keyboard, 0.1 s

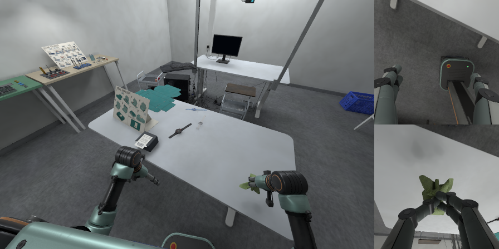R 333 628 236, 5 94 34, -99 0 16, 0, tips 0 -2 145, 12 6 145, -12 7 148. L -225 658 259, 0 100 0, 99 0 -16, 126, tips 0 75 145, 12 -74 147, -12 -74 147. Base. Head 9 44. Camera 792, 0 70 72, 100 0 0

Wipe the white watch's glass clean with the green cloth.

B -11 -32 0.8
